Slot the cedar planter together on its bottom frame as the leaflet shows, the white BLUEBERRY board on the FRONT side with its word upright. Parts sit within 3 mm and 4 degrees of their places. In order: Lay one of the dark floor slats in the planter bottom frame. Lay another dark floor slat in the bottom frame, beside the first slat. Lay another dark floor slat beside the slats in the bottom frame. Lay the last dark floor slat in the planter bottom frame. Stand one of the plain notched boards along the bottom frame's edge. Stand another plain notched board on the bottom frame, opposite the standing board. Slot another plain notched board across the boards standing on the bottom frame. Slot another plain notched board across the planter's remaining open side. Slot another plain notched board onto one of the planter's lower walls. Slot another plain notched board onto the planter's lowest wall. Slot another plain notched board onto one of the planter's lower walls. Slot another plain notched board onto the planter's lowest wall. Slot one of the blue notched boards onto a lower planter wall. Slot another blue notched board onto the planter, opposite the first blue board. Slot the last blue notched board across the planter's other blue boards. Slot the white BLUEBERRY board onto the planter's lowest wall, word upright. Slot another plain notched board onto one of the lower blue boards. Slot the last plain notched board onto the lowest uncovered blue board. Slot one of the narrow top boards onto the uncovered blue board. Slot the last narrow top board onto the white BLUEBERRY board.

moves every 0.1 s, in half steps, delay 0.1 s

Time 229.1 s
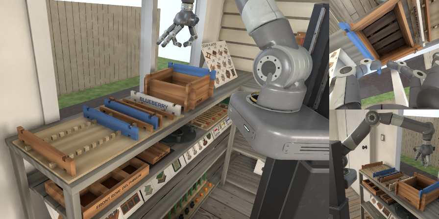C524 R525543558497600504408499460011t500482658i530624657m500516660r470624657e552460462

R450498442498558500500
R450502442498558502500
R452504442498558502500
R452508444498558500500
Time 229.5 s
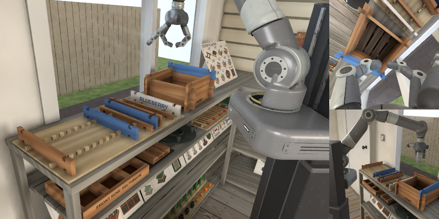C524 R514543545498600503400498504011t500482658i530624657m500516660r470624657e545456452

R450512443498558500500
R450516442500558502500
R452518442500558502500
R452520444498558502500
